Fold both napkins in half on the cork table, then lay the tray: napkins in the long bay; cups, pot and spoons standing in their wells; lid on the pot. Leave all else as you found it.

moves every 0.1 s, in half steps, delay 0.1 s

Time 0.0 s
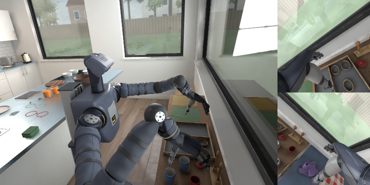C522 R534614364500600500599500487096t515488623i521606624m504606625r487607622l472604602e456615333 L577626469500600500401500513096t515512623i521394624m504394625r487393622l472396602e530610543

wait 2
Li501500500r500511501l500502501
Li502500500m501500500r500542494l502524507
Li502500500m502500500r502563467l506554496
Lr503551448l507561468
Lr502523457l505539455
Ll501510466
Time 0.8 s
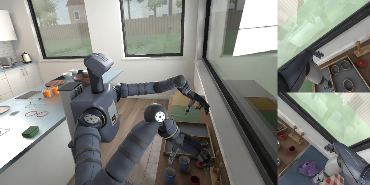C522 R534614364500600500599500487096t515488623i521606624m504606625r487607622l472604602e456615333 L577626469500600500401500513096t515512623i523394624m506394625r489457591l477450597e530610543

Ll500499484
Lr500500498
Lr500499496l501500496
Ri501500500r500489501l500498501 Lr500500498
Ri502500500m501500500r500458494l502476507 Lr500500498
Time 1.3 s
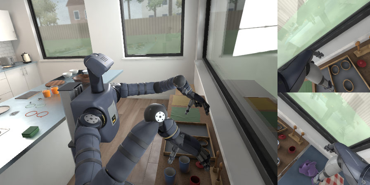C522 R534614364500600500599500487096t515488623i521606624m504606625r487607622l472604602e456615333 L577626469500600500401500513096t515512623i523394624m506394625r490460569l479461561e530610543

Ri502500500m502500500r502437467l506446496 Lr500500498
Rm502500500r503449447l507439468
Rr502477457l505462455
Rl501489465
Rr500500496l500500486
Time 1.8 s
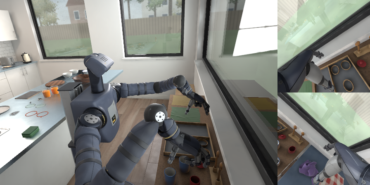C522 R534614364500600500599500487096t515488623i523606624m506606625r490539574l479538577e456615333 L577626469500600500401500513096t515512623i523394624m506394625r490460566l479461559e530610543

Rr500500498l501500497
R500500502r500500498l501500498
R501500506502500500500r500500498
R504502511506502499500r500500498l500500498
R507504519512502498500r500500498e500500500
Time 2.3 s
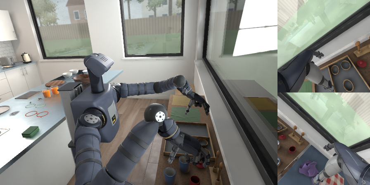C522 R534614365500600501599500487096t515488623i523606624m506606625r490539569l479538562e457616333 L577626469500600500401500513096t515512623i523394624m506394625r490460566l479461559e530610543

R511506527515502495500l500500499e496500499
R514508532519504495500r500501499l500501499e498500500
R515510542526506496500r500501499e496502499
R515510550532506497500e498502500
R516508556538508498500e498504500
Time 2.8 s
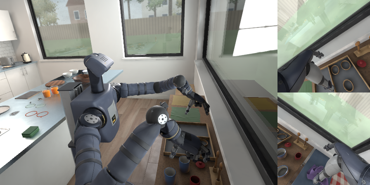C522 R538616373504599517599499483096t515488623i523606624m506606625r490540567l479539560e456616333 L577626469500600500401500513096t515512623i523394624m506394625r490460566l479461559e530610543

R517506562542508499500e496502499
R514504569547510502500e500502500
R512502573554512505500e496504499
R511500577560514508500e498506500
R507496576565516513500e494506499
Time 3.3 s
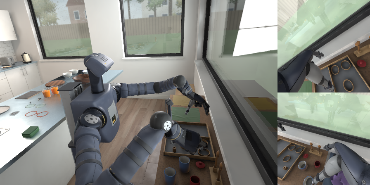C522 R542617392506583555597509476096t515488623i523606624m506606625r490540566l479539560e456617333 L577627469500600500401500513096t515512623i523394624m506394625r490460566l479461559e530610543

R505490576570518519500e494506499
R504486572575520524500e496504501
R505484568578520529500e494508499
R506478560581522535500e494508499
R509476551586524542500e494508499
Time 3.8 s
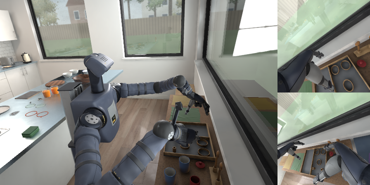C522 R544613414508533594587544477096t515488623i523606624m506606625r490540566l479539560e455618334 L577626469500600500401500513096t515512623i523394624m506394625r490460566l479461559e530610543

R511478539590524550500e494506499
R515478528593524555500e496502499
R521478517597524561500e498506500
R527476506602522562500e505508503
R536476498604520562500e513504504
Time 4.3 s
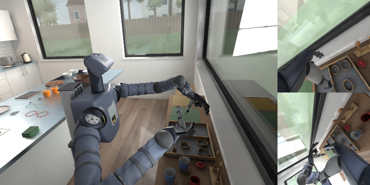C522 R548603423533460586553583518096t515488623i523606624m506606625r490540566l479539560e455620334 L577626469500600500401500513096t515512623i523394624m506394625r490460566l479461559e530610543

R547472490603520558500
R554472485598522552500
R559480480592522549500
R563494475585524548500
R560514474581528549500e550482518
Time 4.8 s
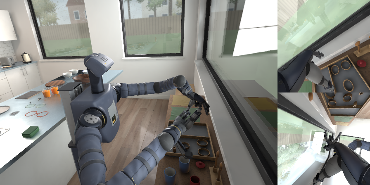C522 R563596418575436520524553581096t515488623i523606624m506606625r490540566l479539560e462620336 L577626469500600500401500513096t515512623i523394624m506394625r490460566l479461559e530610543

R554534473573532550500e550476520
R546552472567534549500e548472520
R535566470561538550500e544472519
R523572466555542549500e540466518
R510578464551544548500e538462520
